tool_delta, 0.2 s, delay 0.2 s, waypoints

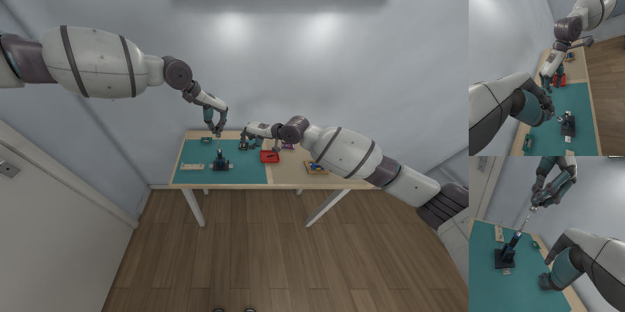R 65 534 551, -26 94 22, -72 -35 60, 11, tips 21 36 153, 23 80 155, 9 54 93. L -78 415 510, -5 99 -10, -86 -10 -50, 0, tips 20 -53 152, 35 -64 155, 9 -62 153. Base. Head 0 49. Camera 1445, 0 75 66, 100 0 0

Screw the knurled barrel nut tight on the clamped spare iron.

R500500500500500500501t500500500i499500500m500500499 L500501502t503493498i498506497m500502499
